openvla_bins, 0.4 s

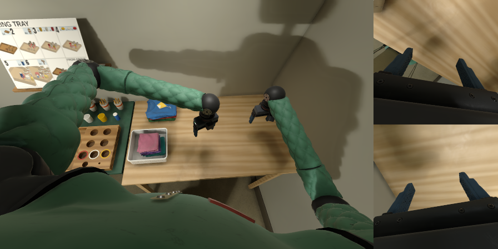R 429 -26 857, 8 54 84, -99 14 0, 90. L 90 32 762, 0 55 84, 89 -38 25, 89. Base. Camera 1678, 0 -55 -84

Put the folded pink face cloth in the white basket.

done
